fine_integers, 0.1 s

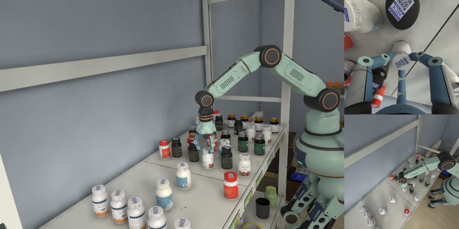R 560 147 96, -1 0 -100, 55 84 -1, 37, tips 0 -27 146, 23 13 145, -22 13 145. Base. Camera 588 1271 601, 11 -96 -27, -99 -9 -8
55967,14727,9620,-8920,-30064,68,3662,0,-2729,14558,2261,1349,14518,-2168,1304,14504,0,0,0

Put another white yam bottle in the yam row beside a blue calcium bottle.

55968,14728,10420,-8915,-30070,61,2172,0,-931,13802,125,73,13404,-90,73,13416,4,10,0
